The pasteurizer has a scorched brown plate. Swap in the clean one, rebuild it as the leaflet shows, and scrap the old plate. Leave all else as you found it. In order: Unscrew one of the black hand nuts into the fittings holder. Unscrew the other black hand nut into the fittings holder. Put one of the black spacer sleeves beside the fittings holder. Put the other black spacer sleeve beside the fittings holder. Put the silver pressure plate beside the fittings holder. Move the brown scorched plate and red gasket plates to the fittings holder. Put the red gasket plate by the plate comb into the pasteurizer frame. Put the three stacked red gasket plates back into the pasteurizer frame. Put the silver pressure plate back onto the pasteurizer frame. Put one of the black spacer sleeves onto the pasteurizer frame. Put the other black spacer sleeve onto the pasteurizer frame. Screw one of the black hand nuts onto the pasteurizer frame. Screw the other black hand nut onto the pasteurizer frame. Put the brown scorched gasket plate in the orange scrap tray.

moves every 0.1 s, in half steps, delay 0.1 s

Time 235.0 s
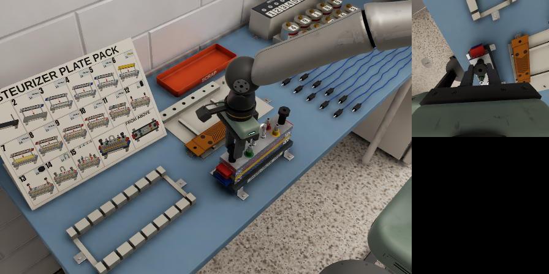C548 R523682405500600499463500593029e601580390

R500500500500614500500e494502464
R500500500500614500500
R500500500500614500500
R498500500500614500500
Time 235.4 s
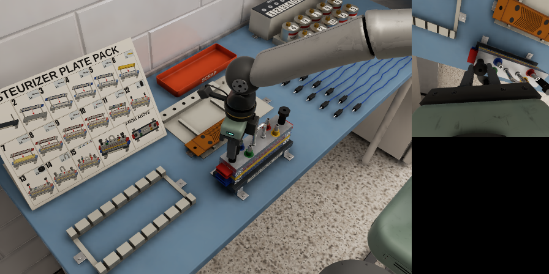C548 R523682405499600500547501588029e599580383

R498500500500612500500
R500500500500612500500
R500500500502612500500
R500500500502612500500
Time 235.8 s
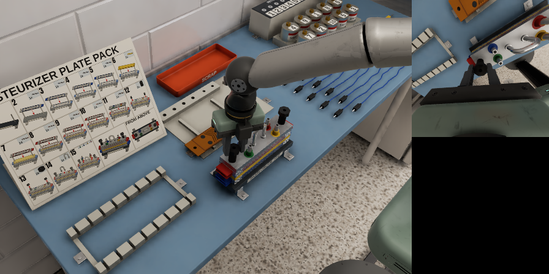C548 R523682405500600500598500521029e598581377

R498502500500612500500e490514462
R498502500500612500500
R498502500500612500500
R498502500500604500500
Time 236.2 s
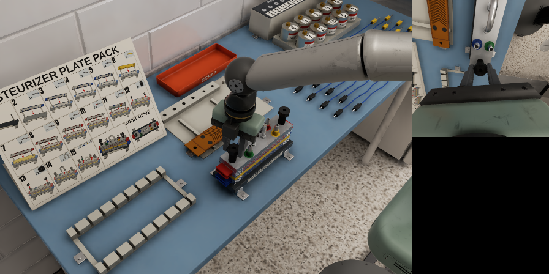C548 R523682405500600500580500440029e596584370

R498500500500564500500
R498500500500522500500
hold
hold
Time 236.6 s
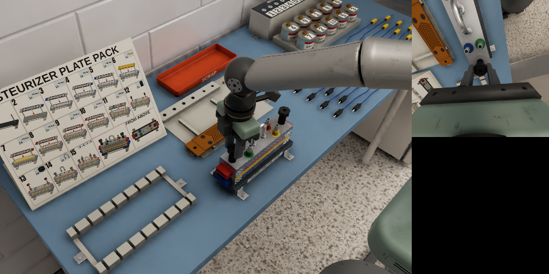C548 R523682405501600500551500414029e595586366

R498500500500536502500
R498500500500564502500
R498500500500546500500
hold
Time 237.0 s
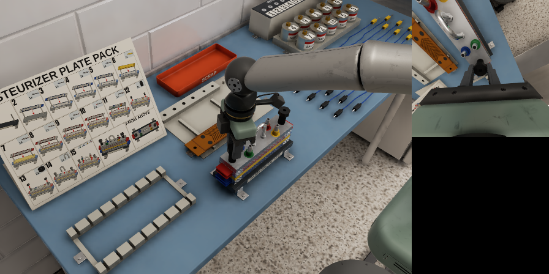C548 R523682405500600500525500403029e594587364

hold
R500500500
R500500500500504500514
hold
R500500500500496500500
